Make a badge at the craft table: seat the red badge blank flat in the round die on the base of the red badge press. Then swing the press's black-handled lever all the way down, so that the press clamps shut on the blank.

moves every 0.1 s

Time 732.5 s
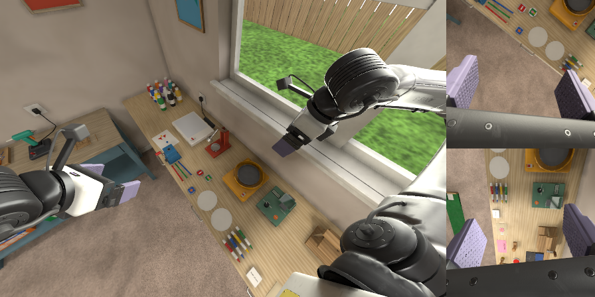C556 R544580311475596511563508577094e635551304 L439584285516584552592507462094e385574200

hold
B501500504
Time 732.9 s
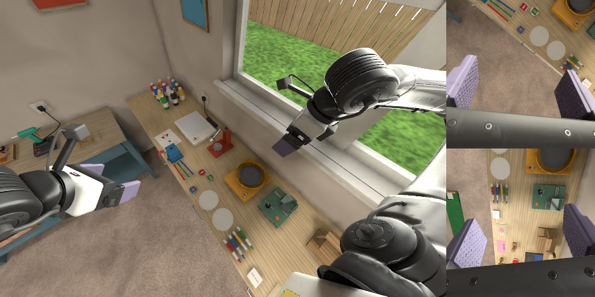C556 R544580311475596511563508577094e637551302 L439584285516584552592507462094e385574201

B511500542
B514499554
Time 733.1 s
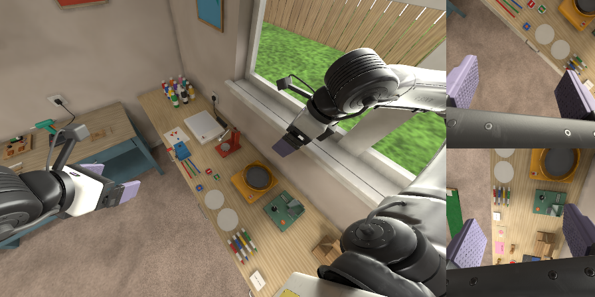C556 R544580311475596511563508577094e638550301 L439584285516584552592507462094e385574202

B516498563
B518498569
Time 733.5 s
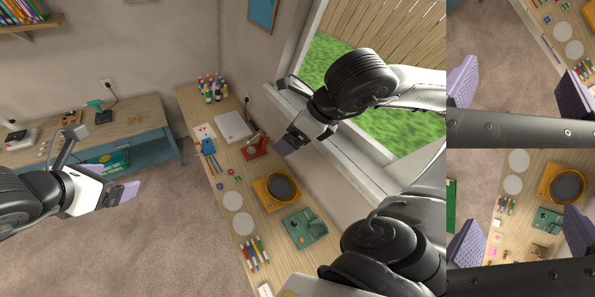C556 R544580311475596511563508577094e639550300 L439584285516584553592507462094e385574203

B517495568
B515494562
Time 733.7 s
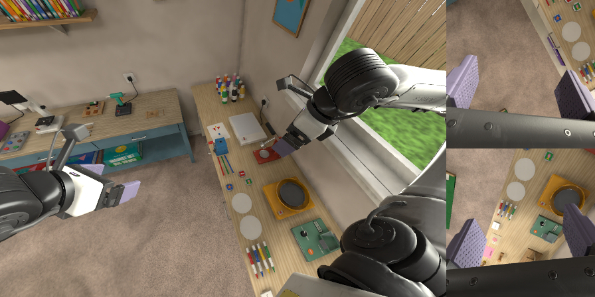C556 R544580311475596511563508577094e638550300 L438584285516584553592507462094e385574202

B512495553
B510496542
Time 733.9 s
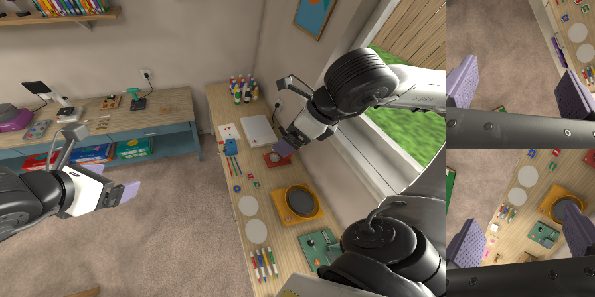C556 R544580311475596511563508577094e637550301 L439584285516584553592507462094e385574201

B507497529
B503498515
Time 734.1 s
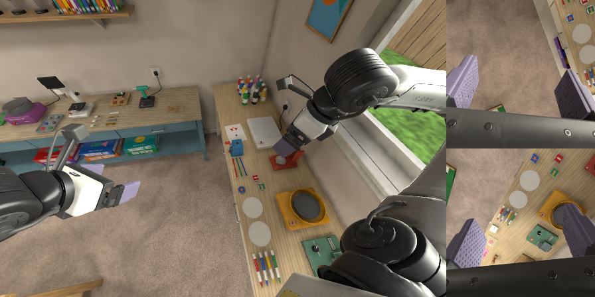C556 R544580311475596511563508577094e636550303 L439584285516584553592507462094e385574200

hold
hold
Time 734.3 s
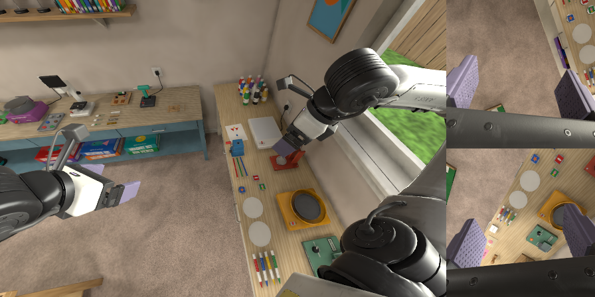C556 R544580311475596511563508577094e635550304 L439584285516584552592506462094e385574200

hold
hold
R500500501
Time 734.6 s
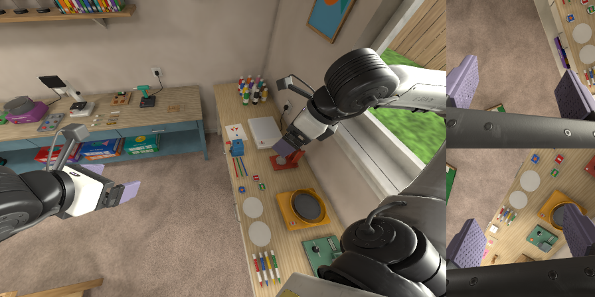C556 R544580311475596511563508577094e635551304 L439584285516584552592507462094e385574200

R497501505502498503500
R495502510505497505500
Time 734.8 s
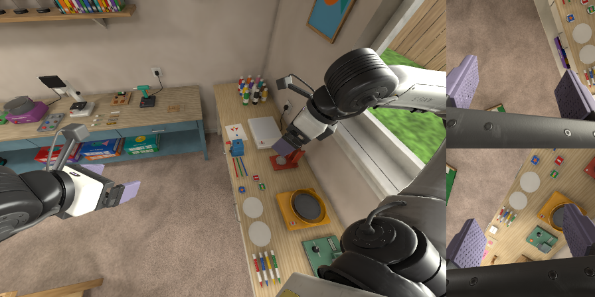C556 R543580312473596512562508578094e635553304 L439584285516584552592507462094e385574200

R495504513506496506500
R494506514505496507500
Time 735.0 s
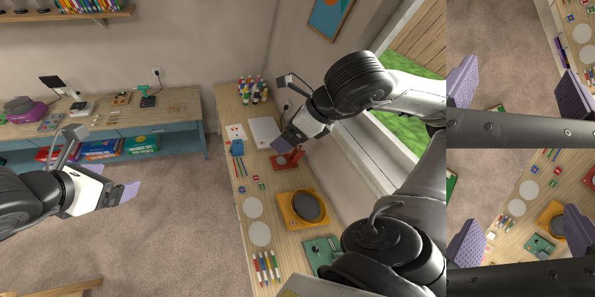C556 R542581314469594515560507580094e634563308 L439584285516584552592507462094e385574200

R493508513505496507500
R496511514506497507500
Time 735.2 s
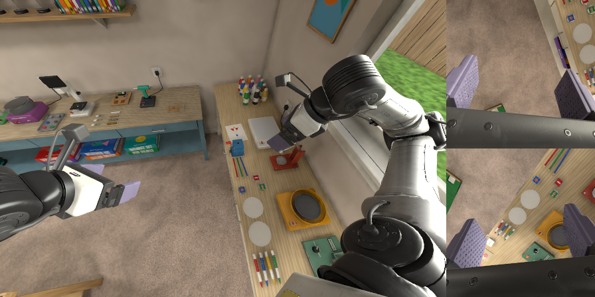C556 R541582317463591517557508582094e629581313 L439584285515584552592507462094e385574200

R497520520508497509500
R496532526509498512500
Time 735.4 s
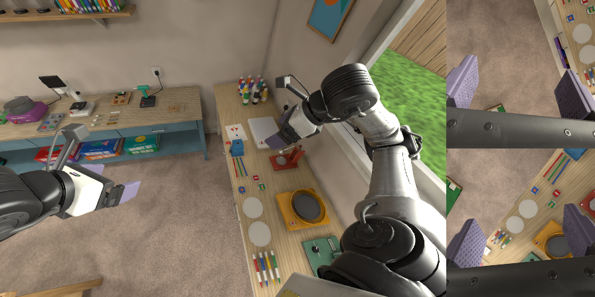C556 R540586322456587522554506584094e625596313 L439584285516584552592507462094e385574200

R499542527509499512500
R503547525508501511500e501565453
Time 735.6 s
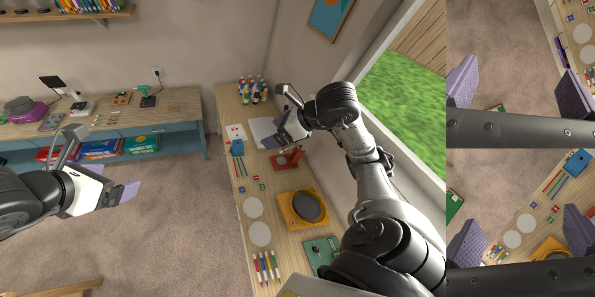C556 R539595328447581526552506585094e621615306 L439584285516584552592507462094e385574200

R506550522507503509500e508550447
R508551520507504507500e503546445
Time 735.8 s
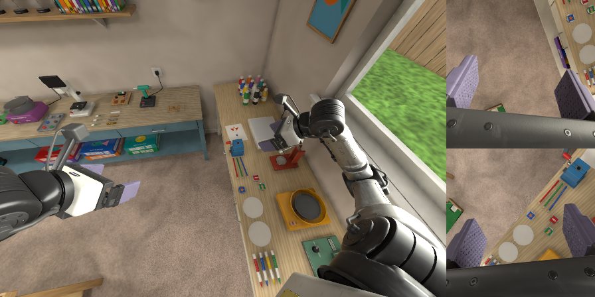C556 R540605333442576531554506584094e623626295 L439584285516584552592506462094e385574200

R508552518506505506500
R508553516505506505500
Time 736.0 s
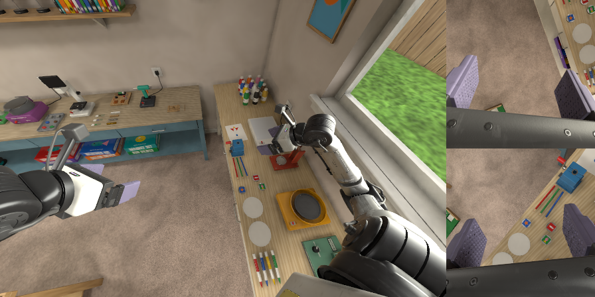C556 R542617337440571536556505583094e622635283 L439584285516584552592507462094e385574200

R510554514505507505500
R510554513505507504500
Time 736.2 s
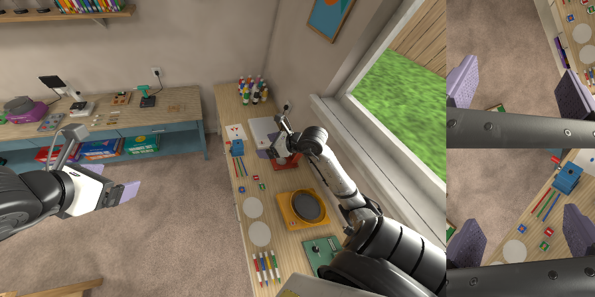C556 R544629340439567542560504580094e620642272 L439584285516584552592507462094e385574200

R510554511504508503500
R510554511504508503470
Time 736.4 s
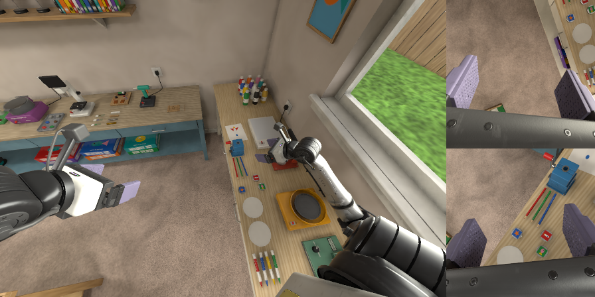C556 R546640343440565547564504577094e618647262 L439584285516584552592507462094e385574200

R509555510504509503500
R510555509504510502500
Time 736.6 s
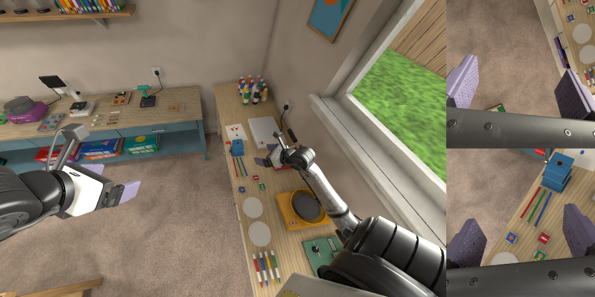C556 R548652345442562553569503572094e615650254 L439584285516584552592507462094e385574200

R510555507504510502500
R510555507503510502500
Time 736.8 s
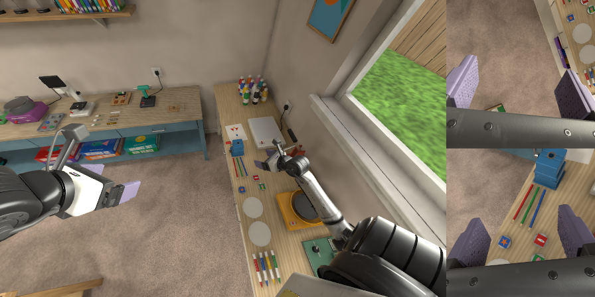C556 R550664347445559559574502567078e610653247 L439584285516584552592507462094e385574200

R509555506503511502500
R508555505504512502500
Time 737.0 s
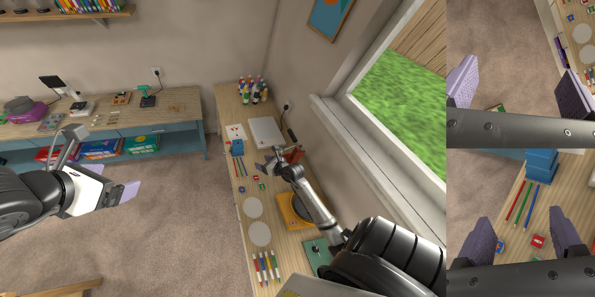C556 R552677348449557564579502561064e606656243 L439584285516584552592507462094e385574200

R508555504504513501500
R508555504504514501500
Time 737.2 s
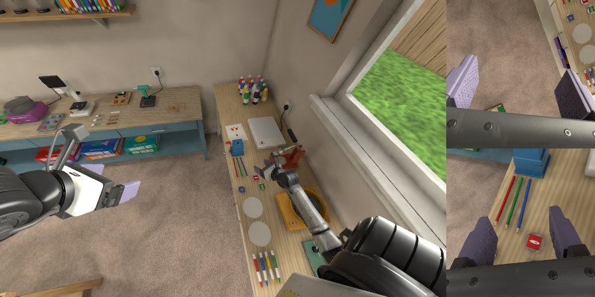C556 R553689349454555570584501554064e599658239 L439584285516584552592507462094e385574200

R506553503504514501500
R505550501504513501500
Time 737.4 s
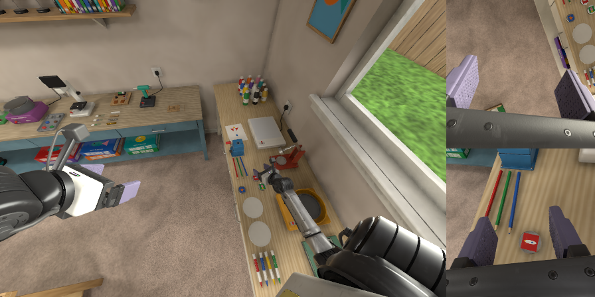C556 R554700350461552576589501545064e592660237 L439584285516584552592507462094e385574200

R503539500503511501500
R502527500503508500500
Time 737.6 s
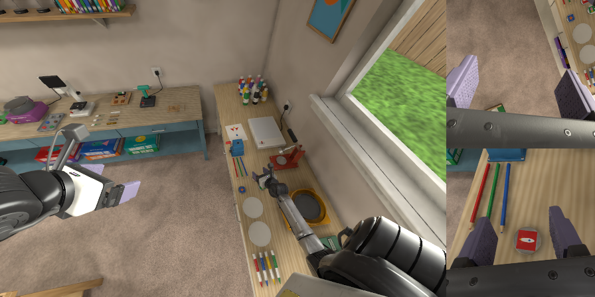C556 R555710350467550580593501537064e587662236 L439584285516584552592507462094e385574200

R501515500502505500500
hold
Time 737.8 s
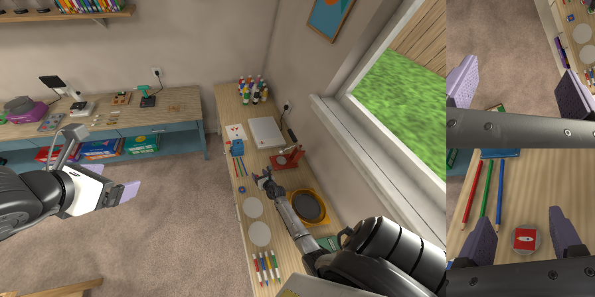C556 R555713350471548583594500534064e584662236 L439584285516584552592507462094e385574200

hold
R501500500
